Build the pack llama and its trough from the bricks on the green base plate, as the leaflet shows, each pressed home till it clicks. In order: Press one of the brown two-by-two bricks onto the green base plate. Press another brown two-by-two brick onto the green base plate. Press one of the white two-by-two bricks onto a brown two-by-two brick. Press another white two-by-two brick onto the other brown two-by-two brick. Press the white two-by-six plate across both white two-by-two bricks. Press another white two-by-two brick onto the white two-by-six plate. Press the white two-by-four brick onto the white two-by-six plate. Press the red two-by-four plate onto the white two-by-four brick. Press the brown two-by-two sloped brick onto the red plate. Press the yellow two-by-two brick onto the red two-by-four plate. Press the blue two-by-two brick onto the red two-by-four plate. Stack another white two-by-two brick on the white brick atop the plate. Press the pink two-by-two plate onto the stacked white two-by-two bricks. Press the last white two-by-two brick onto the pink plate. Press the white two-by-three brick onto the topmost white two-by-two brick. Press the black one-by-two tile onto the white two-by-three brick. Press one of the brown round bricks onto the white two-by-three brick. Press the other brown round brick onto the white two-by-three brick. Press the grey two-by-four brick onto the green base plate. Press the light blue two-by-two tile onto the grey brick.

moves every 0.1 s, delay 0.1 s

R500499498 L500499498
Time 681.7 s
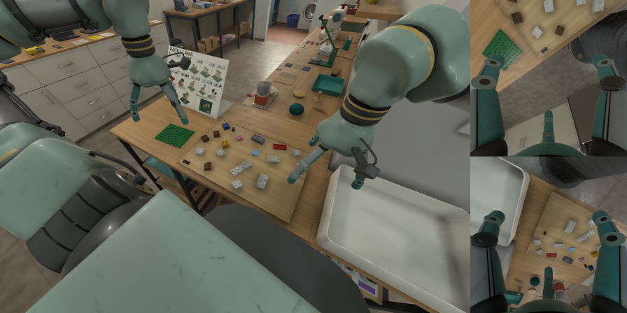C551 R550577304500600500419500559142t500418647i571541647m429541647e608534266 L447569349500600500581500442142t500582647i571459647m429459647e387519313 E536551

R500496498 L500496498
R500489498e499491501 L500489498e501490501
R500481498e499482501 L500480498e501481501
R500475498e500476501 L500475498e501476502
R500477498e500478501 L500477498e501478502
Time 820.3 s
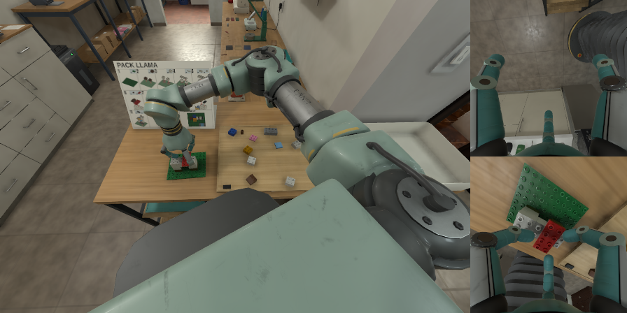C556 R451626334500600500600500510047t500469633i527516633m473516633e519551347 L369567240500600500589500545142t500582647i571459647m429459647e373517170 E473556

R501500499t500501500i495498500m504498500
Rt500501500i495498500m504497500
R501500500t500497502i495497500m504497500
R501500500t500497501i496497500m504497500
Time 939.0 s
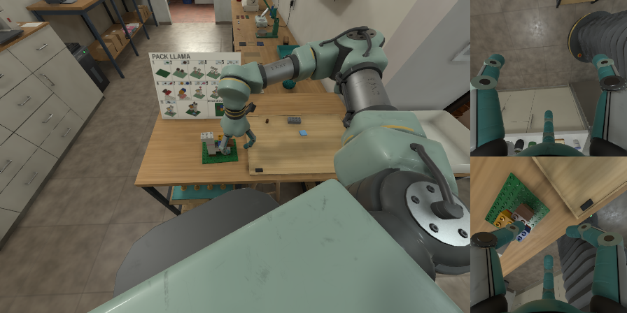C556 R502616338500600500544500410066t500451647i532518638m468518639e571542347 L369566240500600500589500545142t500582647i571459647m429459647e373516171 E473556

R546523477500458500500t500512492i497498496m504498495
R546524477500457500500t500512489i497498496
R545529477500461500500t500507496i497498498m503498498
R543535478500467500500t500503501i493497497m506496496
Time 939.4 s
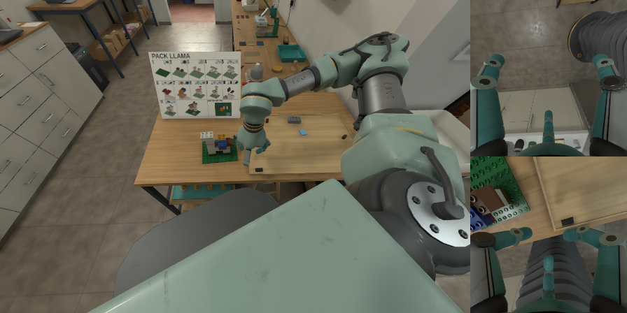C556 R516623331500600500578500438051t500466637i529516634m472516634e582545343 L369566241500600500589500545142t500582647i571459647m429459647e373516171 E473556

R536539482500477500500t500498502i500500499m500500499e523516490
R524539487t500501495i501501500e513518494 Le498499502
R513531493t500501495
R506520497500498500500
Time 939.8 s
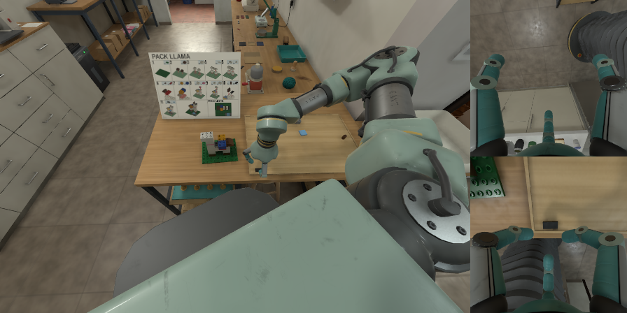C556 R524634327500600500589500454049t500466636i527516633m473515633e588549341 L369566241500600500589500545142t500582647i571459647m429459647e373516171 E473556

hold
Rt500501499
hold
hold
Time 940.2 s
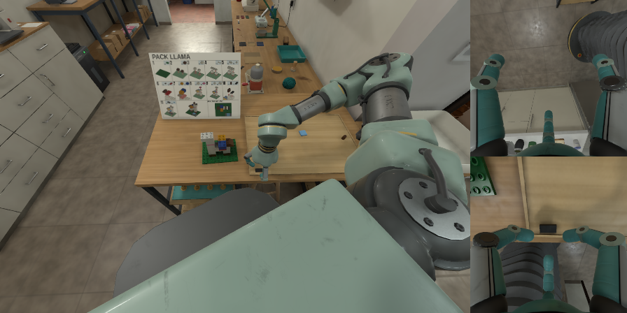C556 R525638327500600500589500455049t500467634i528516634m472516633e588552341 L369567241500600500589500545142t500582647i571459647m429459647e373517171 E473556

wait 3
R500505499
R500512498
R500518498
R500521498
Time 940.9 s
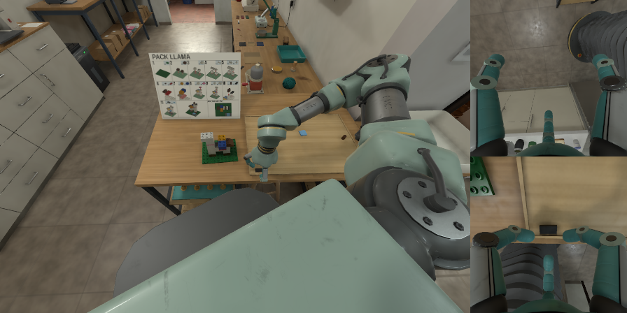C556 R525641327500600500589500454049t500467634i528516634m472516633e587554341 L369567241500600500589500545142t500582647i571459647m429459647e373517171 E473556

R500519499
R501515499
hold
hold
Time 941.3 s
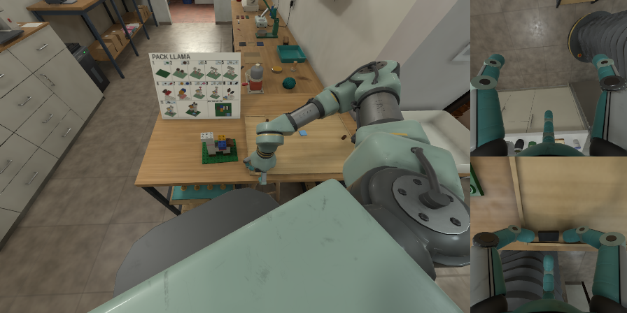C556 R524646326500600500589500455049t500468633i528516634m472516633e586557341 L369567241500600500589500545142t500582647i571459647m429459647e373517171 E473556

R501501499
Rt500499501
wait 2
Rt500507500i493496499m507496500
Rt500501500i498499499m502499499
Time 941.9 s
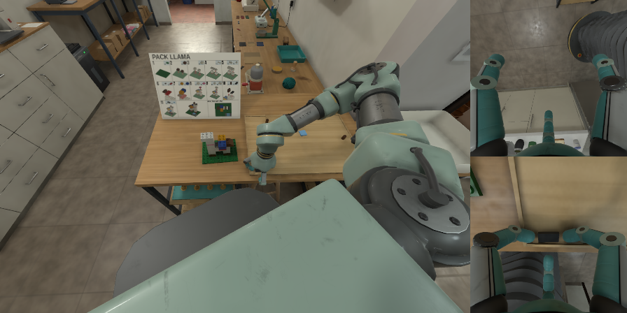C556 R524646327500600500589501454047t500469633i527516634m473515633e586557341 L369567241500600500589500545142t500582647i571459647m429459647e373517171 E473556

Rt500502499i496498498m504498498
Rt500507497i491495496m509495496
R500496499m510495496
R501490499
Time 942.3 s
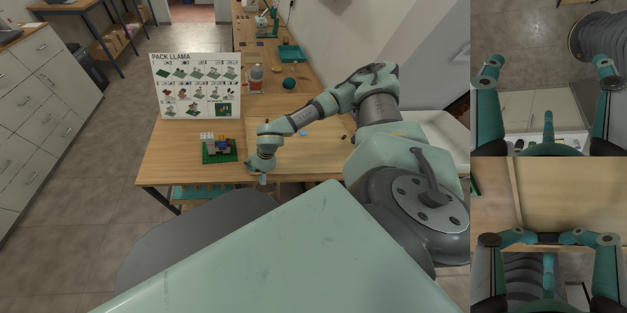C556 R525646326500600500589500454033t500474632i521514631m481511630e586557341 L369567241500600500589500545142t500582647i571459647m429459647e373517171 E473556

R498478500i496495498m503499499
R493464503t500502499i499495499m498501502
R484455506500506500500i500496499m496502502
R471454512500518500500
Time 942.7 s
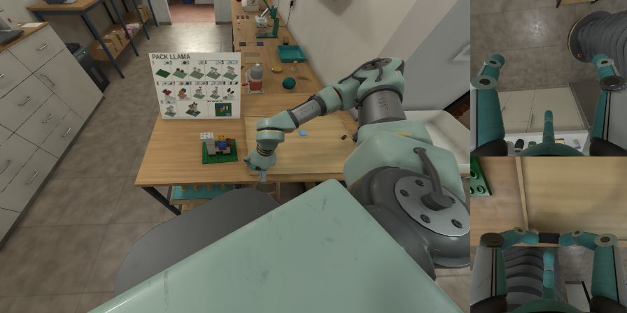C556 R523638327500600500589500454031t500474632i521514632m483510630e586553341 L369567241500600500589500545142t500582647i571459647m429459647e373517171 E473556

R461458516499531500500e468482515
R453463519499539500500e460486517
R449466520499542500500e455489516
R448468520500543500500i497496498m501499500e452492515
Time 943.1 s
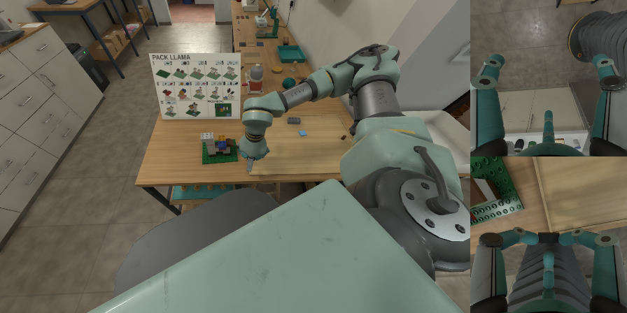C556 R510628333500600500568500427033t500474632i521514632m481511631e576549346 L369567241500600500589500545142t500582647i571459647m429459647e373517171 E473556

R447469520500544500500t500503499m502499499e452492513
R447468520500544500500i496495498m503498499
R447468520500544500500t500505498i495495497
R447468520500543500500i494494497m503498499
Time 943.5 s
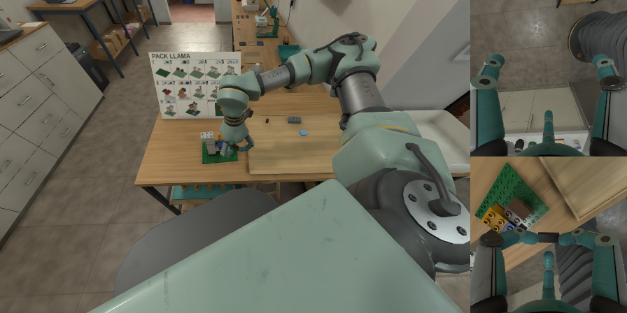C556 R494616339500600500529500404031t500474632i521513632m483510630e562544349 L369566241500600500589500545142t500582647i571459647m429459647e374516171 E473556

R447469521500543501500
R447470521500544501500t500507497i493493496m503498499
R447474521500542501500i494492496
R445481522501538500500
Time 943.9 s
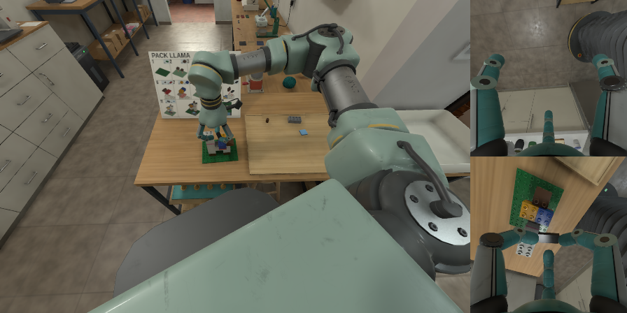C556 R478608345500600499484499401028t500475633i520514632m486508629e548542351 L369565240500600500589500545142t500582647i571459647m429459647e374516171 E473556

R453493519501529500500
R467509513501518500500t500505498i498493498m498502501
R482516507t500503498i500495499m496503502
R494514503
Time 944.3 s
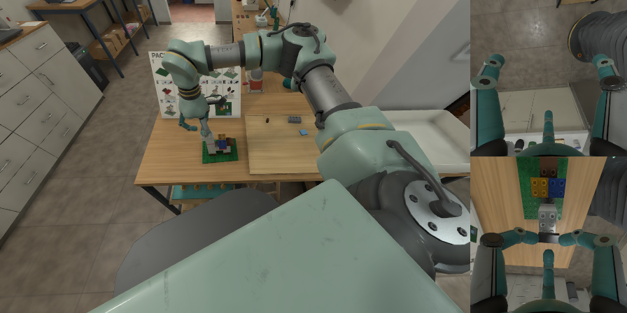C556 R466608350501600500460500408029t500475633i521514633m485509630e536543350 L369565240500600500589500545142t500582647i571459647m429459647e374516171 E473556

R499507501
hold
Rt500504499i497496498
hold
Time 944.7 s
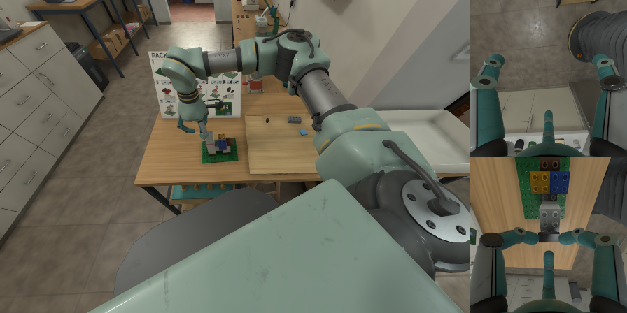C556 R465610351500600500459500409032t500475633i522513633m483510631e535544350 L369565240500600500589500545142t500582647i571459647m429459647e374516170 E473556

Ri496495498
hold
hold
R502499499
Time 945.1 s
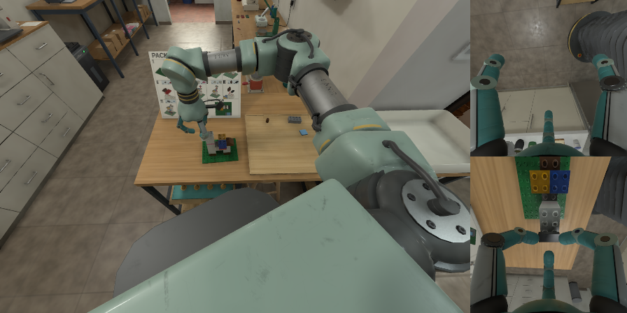C556 R465610351500600500459500409031t500475633i522513633m483510631e535544350 L369565240500600500589500545142t500582647i571459647m429459647e374516170 E473556

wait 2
R502500499499501503500
R502501499499501506500
R502503499499501507500
R502504499500501507500
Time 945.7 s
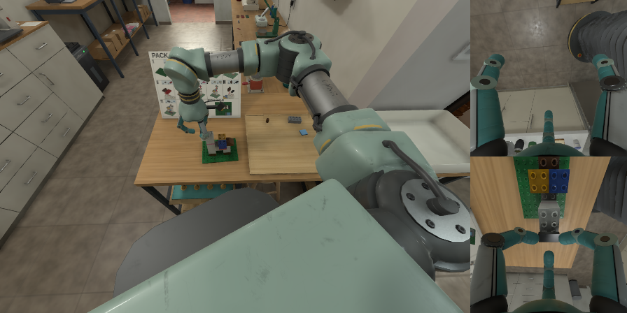C556 R465611350496600499459498409031t500475633i522513633m483510631e538546351 L369565240500600500589500545142t500582647i571459647m429459647e374516171 E473556

R502504499
R501503499
R501502500
R501501501
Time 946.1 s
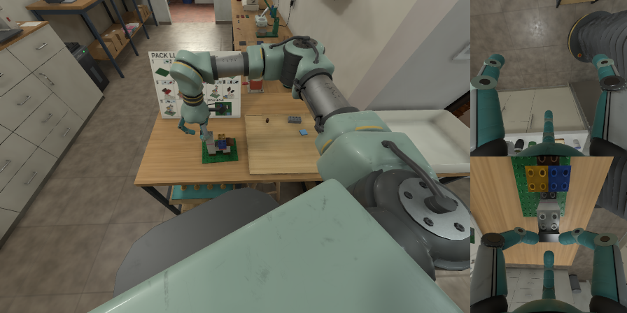C556 R465612350492600500458496409032t500475633i522513633m483510631e540548351 L369565240500600500589500545142t500582647i571459647m429459647e374516170 E473556

R501501501
R501501500
R501501499i496495497m500499500
R501501498t500504498i495494497m501499500
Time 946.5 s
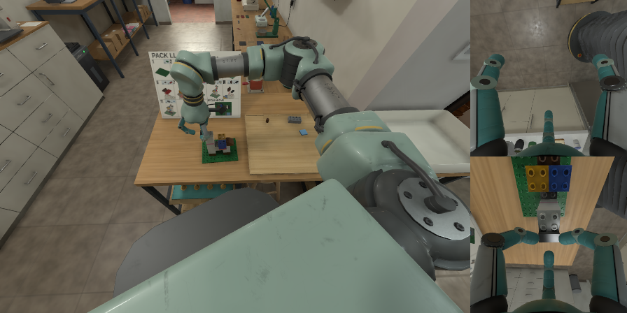C556 R465612351492600500458496409031t500475633i522514633m483510631e540548351 L369565241500600500589500545142t500582647i571459647m429459647e374516171 E473556

R502501498t500505497i494494496m502499499
R503501498i493493496m503499499
Rt500506497i493493495m503498498
R503501499i492492495
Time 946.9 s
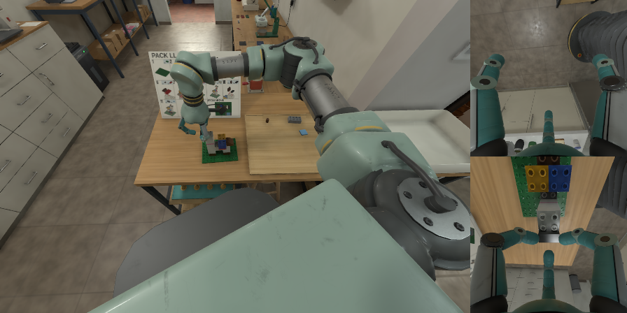C556 R465612350492600500458497409030t500475633i521514633m484509630e540548351 L369565240500600500589500545142t500582647i571459647m429459647e374516171 E473556

R502501500i493492495
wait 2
R501501499
R501503499
R501504499
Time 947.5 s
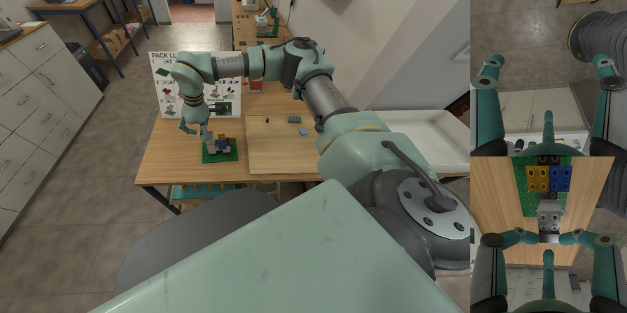C556 R465612351492600500458497409028t500475633i521514632m486508629e540548351 L369565241500600500589500545142t500582647i571459647m429459647e374516171 E473556

Ri494492496
hold
Rm499501501
hold
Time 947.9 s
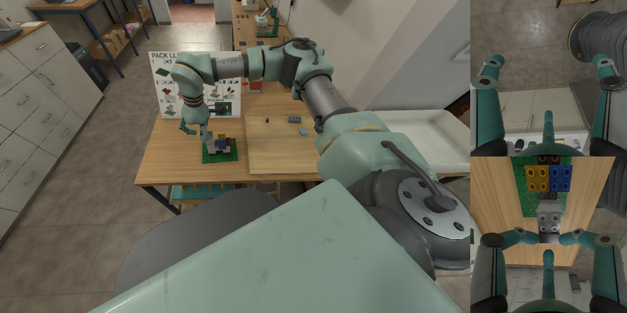C556 R465613351492600500458497409028t500475633i521514632m486508629e540549351 L369565241500600500589500545142t500582647i571459647m429459647e374516171 E473556

hold
Rt500503499i497496499
R502500499t500500499i499500500m501499499
R502499499t500498500i501501500m499500499
R503497499499500499500t500497500i503501500m498501500
R507490500500500496500t500495500i504502500m496502500
R511484500500500493500t500494500i506503501m491505501
